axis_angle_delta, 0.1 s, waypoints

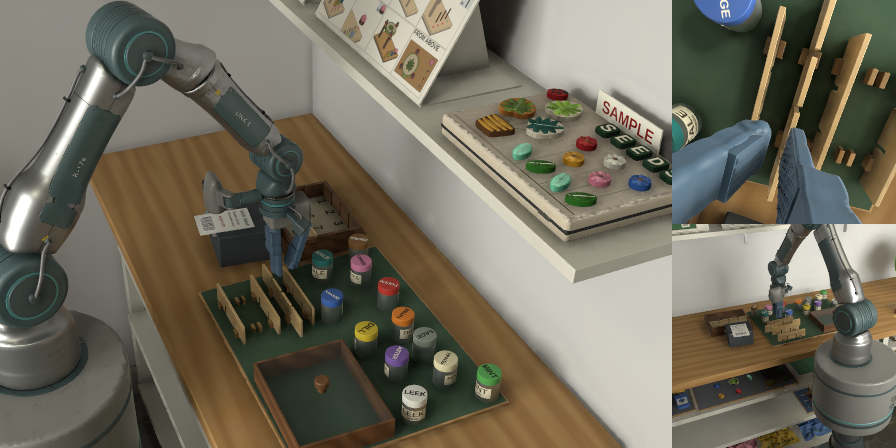R 479 -209 92, 1 0 -100, -79 62 -1, 12. Base. Camera -811 -1006 1201, 74 39 -56, 47 -88 1

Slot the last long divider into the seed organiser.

position: -2.3 -1.0 -1.5; rotation: -0.28 0.65 0.71 0.7
base: 0.0 0.0 0.0
